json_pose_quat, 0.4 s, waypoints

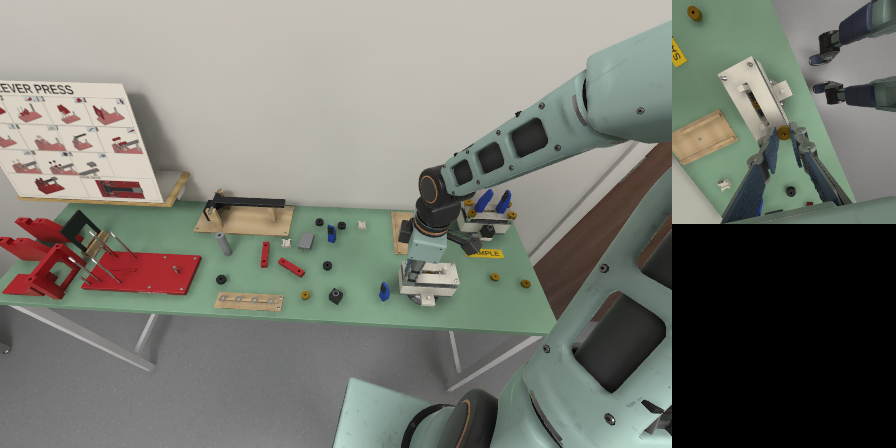R 368 85 122, 0 0 -100, -100 -5 0, 20. Base. Camera -7 157 711, 61 18 -77, 29 -96 0
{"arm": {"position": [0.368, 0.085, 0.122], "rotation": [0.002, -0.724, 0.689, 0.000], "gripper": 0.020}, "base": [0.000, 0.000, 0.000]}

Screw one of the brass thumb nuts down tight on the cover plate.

{"arm": {"position": [0.368, 0.086, 0.122], "rotation": [-0.002, -0.324, 0.946, 0.002], "gripper": 0.017}}
